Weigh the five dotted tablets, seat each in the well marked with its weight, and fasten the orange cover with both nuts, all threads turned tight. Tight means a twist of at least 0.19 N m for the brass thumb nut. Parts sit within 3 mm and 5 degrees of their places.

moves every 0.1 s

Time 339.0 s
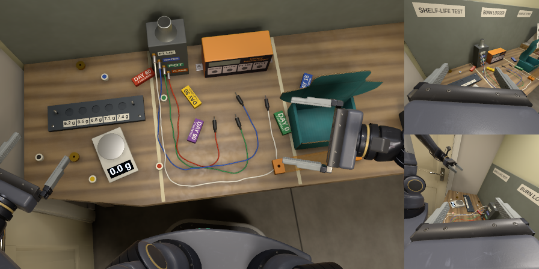C574 R540685304403517519510457590110e592650219 L412703300539525588591504458110e448648216

R500500499 L500500499500500500460
L504501500500501501460
L510504500499503502460
L521509501497506504500
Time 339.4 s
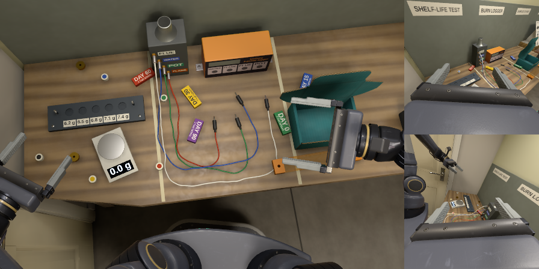C574 R540685304403517519510457590110e592650218 L415705300542527587589505456096e448648216

L532515501495510507460
L541520502494513510460
L546522502494514511460
L548523502494515510500
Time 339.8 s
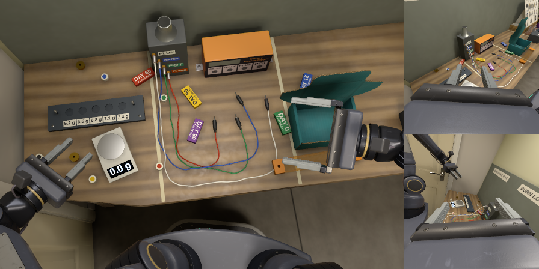C574 R540685304403517519510457590110e592650218 L433713301552540576579512439038e450648212

L549523501493515511500
R500499500 L547523501493515511500
L546523501493515511500
L546523501493515510500
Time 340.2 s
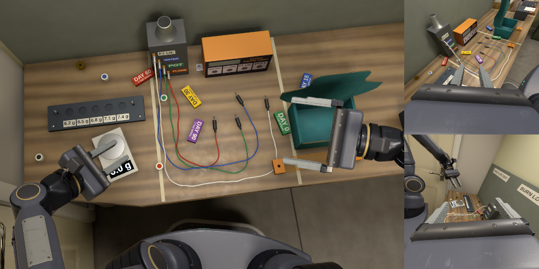C574 R540685304403517519510457590110e592650218 L450722302559554560563516424034e449649209

L547523501494515510500
L546522501494515510500
L545522501494514511500
L547523501494514510500
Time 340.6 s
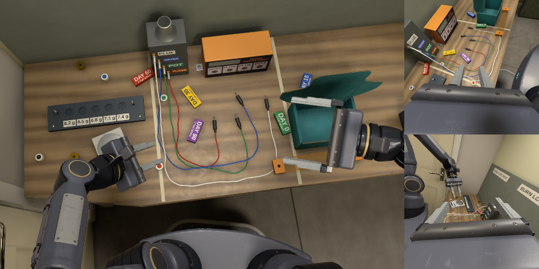C574 R540685304403517519510457590110e592650218 L473733303560570539540516410034e444649214

L548524501494514509500
L548526501493514510500
L547527502493514511500
L543526502494514510500
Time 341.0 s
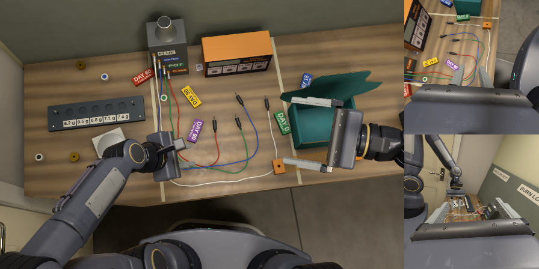C574 R540685304403517519510457590110e592650218 L493745304555582519518511402034e434649233

L540526501494514510500
L535525500494514510500
L529524500494513509500
L520519499495511508500
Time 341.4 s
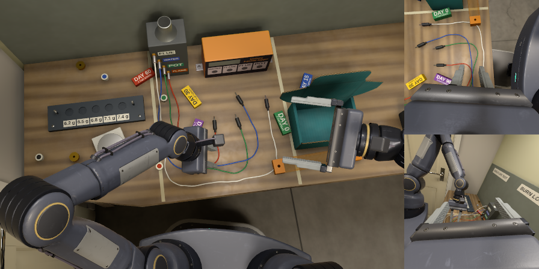C574 R540685304403517519510457590110e591650218 L507755305545589501496503400034e433655261

L512513499497508506500
L506507499499505503500
L503504499499502501500
hold
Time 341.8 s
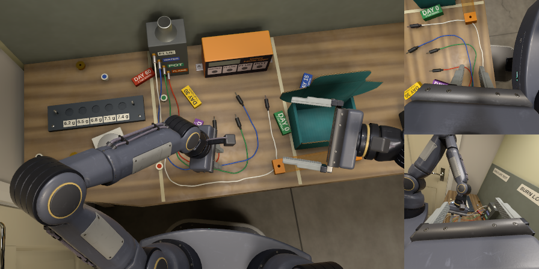C574 R540685304403517519510457590110e592650218 L510758305541591496490500401034e436657269

hold
hold
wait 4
L500499498 B500500501
B501501510
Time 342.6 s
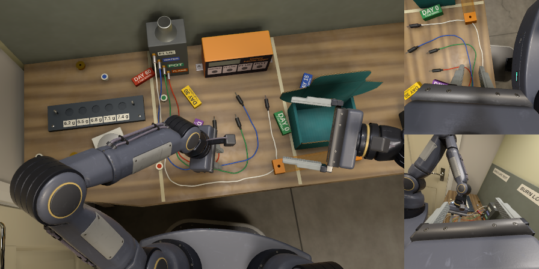C574 R540685304403517519510457590110e592650218 L510758305541591496490500400034e436657269

L500499499 B504503525
B506505541
B508507555
B509508563
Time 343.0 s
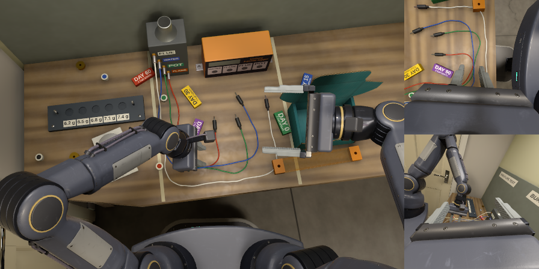C574 R526685310402517506498457590110e589650230 L496758307541591501503500400034e429657263

B509508569
B509508571
B509508567
B508507557
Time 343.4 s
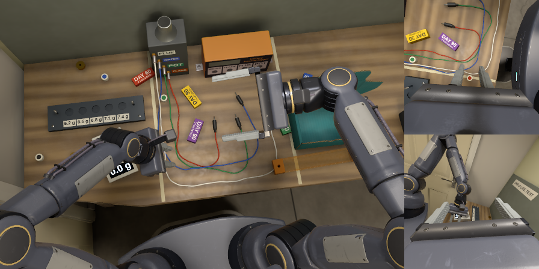C574 R503685315402517486480457588110e581650249 L474758306540591509523500403034e418657250

B507506546
B505504532
B502502516
hold
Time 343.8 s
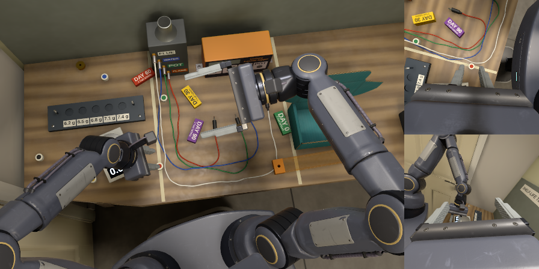C574 R493685316404517479473458586110e575650258 L466758304539591512531500405034e413657242

L501499498500500501500
L500499499
hold
hold
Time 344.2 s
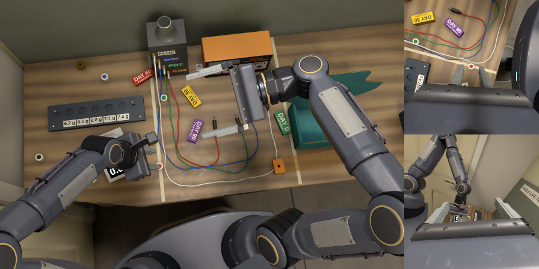C574 R494685316404517479473457586110e575650258 L466758304539591512531500405034e413657242

hold
L502503500500501500504
L504508500500503500500
L505519500500504500500
L504528500500504500500
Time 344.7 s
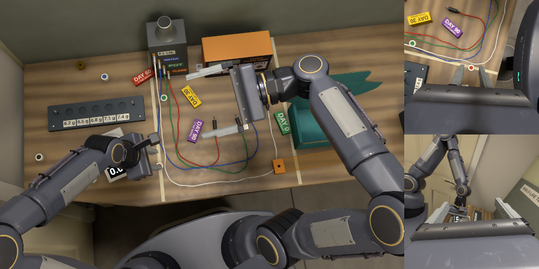C574 R494685316404517479473457586110e575650258 L467762305539591511528500404034e413659247

L503533500500503500500
L502531499500502499500
L501522498
L500515498501501500500
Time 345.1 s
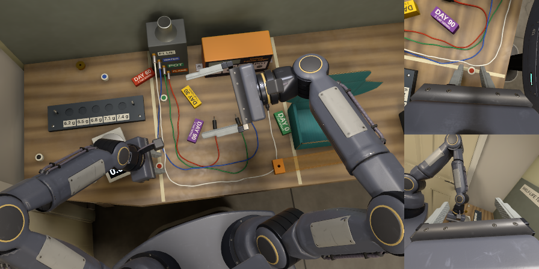C574 R494685316404517479473457587110e576650258 L468775305540591509524499403038e411664257

L500507499
L500503499
L500501500
hold
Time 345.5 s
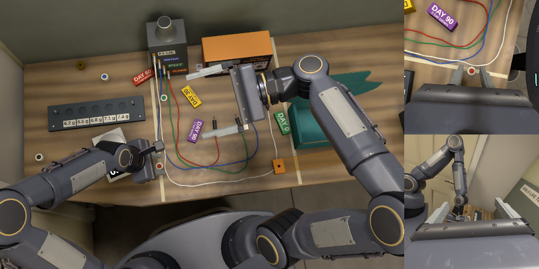C574 R494685316404517479473457586110e576650258 L468777305540591510524500403038e411665259

hold
hold
L500502499
L501506498
L501508498
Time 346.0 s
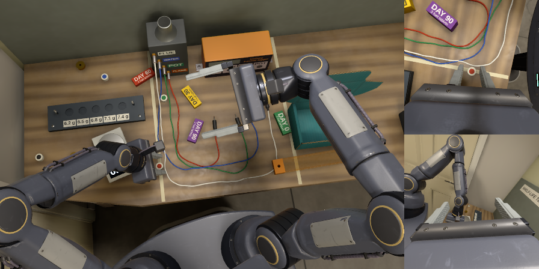C574 R494685316404517479473457586110e576650258 L468778305540591510524500403038e412666260

L500507499
hold
L500501499
hold
L500499499500500500480
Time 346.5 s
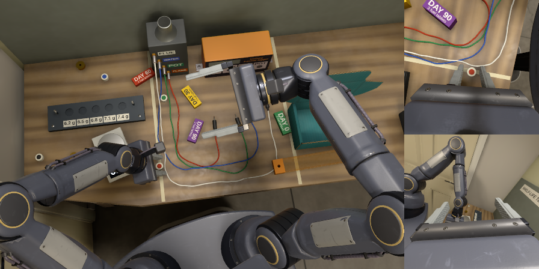C574 R494685316404517479473457586110e576650258 L468780304540591510524500403038e412667261

L500499499
hold
hold
hold
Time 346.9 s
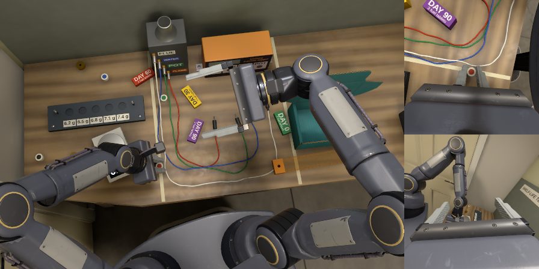C574 R494685316404517479473457586110e576650258 L468780304540591510524500403021e412667261

hold
L500496499
L500490499
L499479500
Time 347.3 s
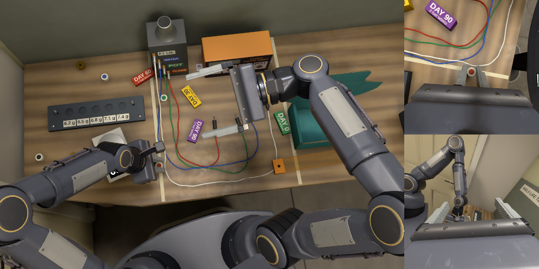C574 R494685316404517479473457586110e576650258 L468779304540591510524500403021e412666260

L496467501e496488475
L490462503500497500500
L483467506500493500500
L475477510500488500500
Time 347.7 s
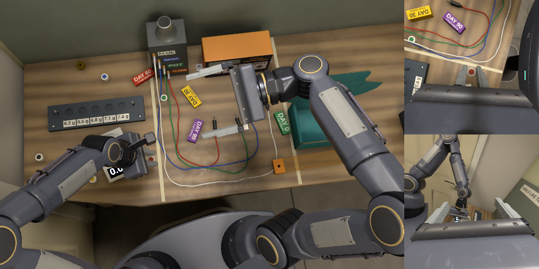C574 R494685315404517479473457586110e576650258 L463763307539591513530500405021e411660248

L468487513500484500500
L464495514500482500500
L462499515500481500500
L463502515500481500500
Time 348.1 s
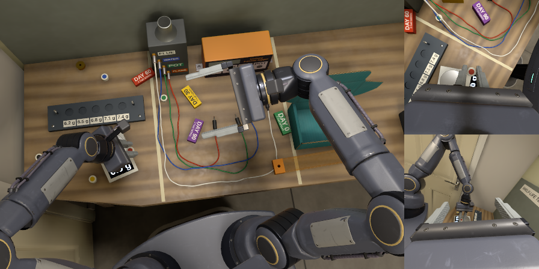C574 R494685316404517479473457586110e575650258 L448762313535591522554500416021e410658242

L462505515500481500500
L467510513500482500500
L474516510500484500500
L482516507500487501500
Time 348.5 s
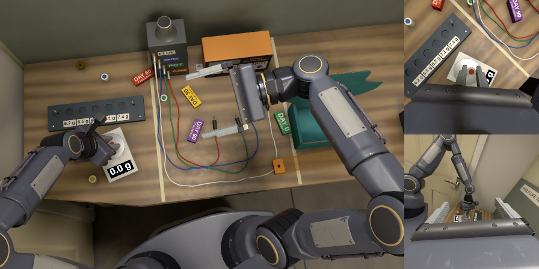C574 R494685316404517479473457586110e576650258 L435767318528591530573499432021e409660243

L489513503500491501500
L495508501500495500500
L498504500500497500500
L499502500
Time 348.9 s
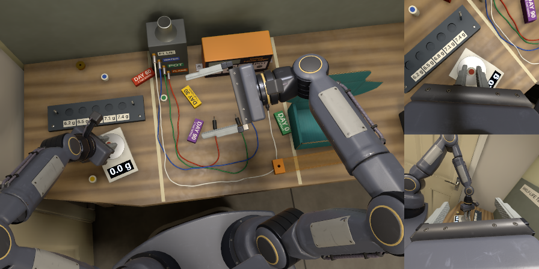C574 R494685316404517479473457586110e576650258 L432770319526591531578499438021e408661246

hold
hold
hold
L501501499
L501503499
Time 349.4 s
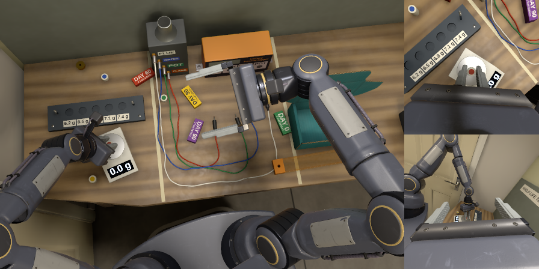C574 R494685316404517479473457586110e576650258 L433771319526591531578499438021e409661246

L501505499
L501505499
hold
L500500499501500500515
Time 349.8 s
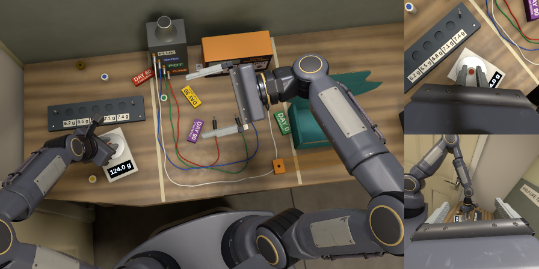C574 R494685316404517479473457586110e576650258 L433773319526591531578499438021e408662248

hold
hold
hold
hold
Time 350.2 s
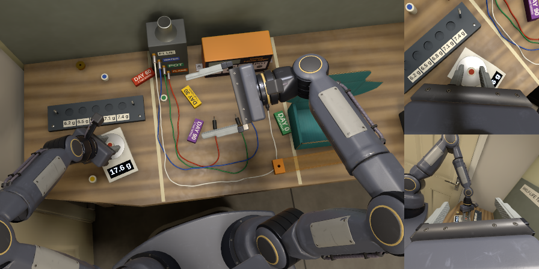C574 R494685316404517479473457586110e576650258 L433773319526591532578500438036e408662248

hold
hold
hold
hold
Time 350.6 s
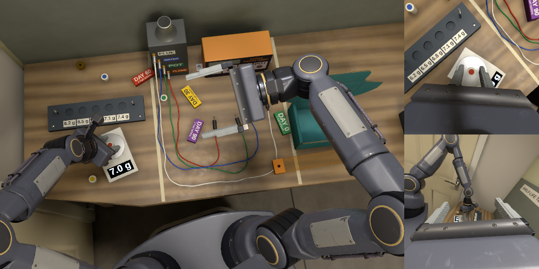C574 R494685316404517479473457586110e576650258 L433773319526591532578500438036e408662248

hold
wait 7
L500499499500500500482
hold
hold
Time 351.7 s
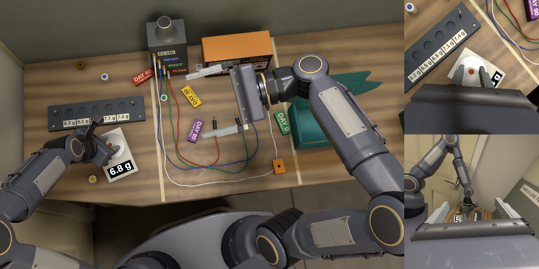C574 R494685316404517479473457586110e576650258 L433773319526591532578500438032e408662248

hold
hold
hold
L501497500
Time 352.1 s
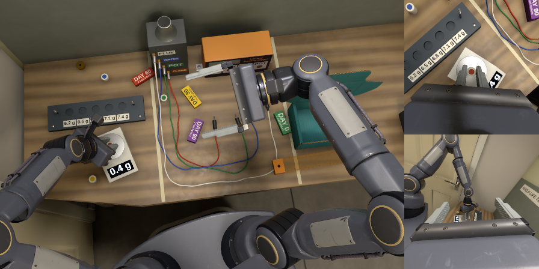C574 R494685316404517479473457586110e576650258 L433773319526591532578500438021e408662248

L501491500
L498486504500498500500e502496493
L493483513500493500500e503497498
L486486526500488500500e505500508
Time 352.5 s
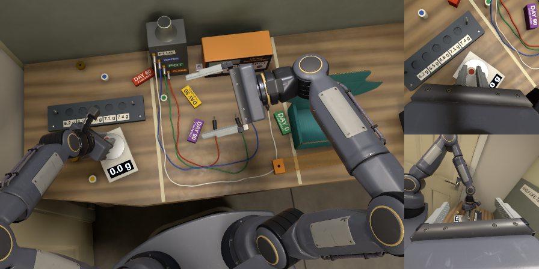C574 R494685315404517479473457586110e576650258 L431767323524591533582500443021e409660246

L481491538500485500500e506505519
L478497545500483500500
L478501545500483500500
L480506542500483500500
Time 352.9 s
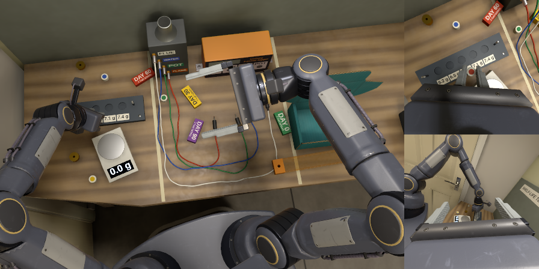C574 R494685316404517479473457587110e576650258 L421766342515591538594499465021e412664256

L484514533500486501500
L489519521501491501500
L495518510501495500500
L498513502
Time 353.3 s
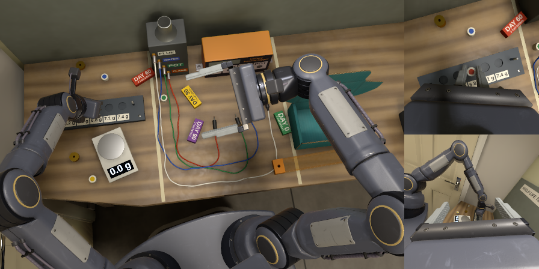C574 R494685316404517479473457586110e576650258 L417774350510591539597499476021e414669266

L500507499
L500503498
hold
L500500499
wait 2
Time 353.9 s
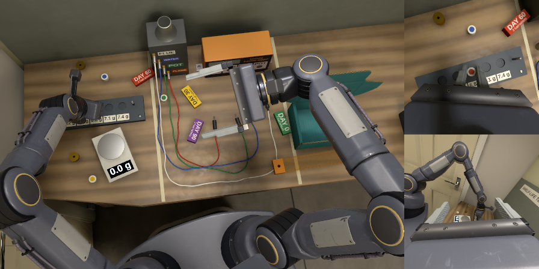C574 R494685316404517479473457586110e576650258 L417775350510591539597499476021e413670267

L500502499
L501505498
L501506498
L500505499
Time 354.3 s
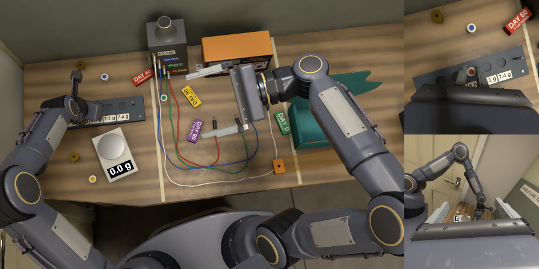C574 R494685316404517479473457586110e576650258 L418777349510591539597499476021e413671268

hold
L500501499500500500508
hold
hold
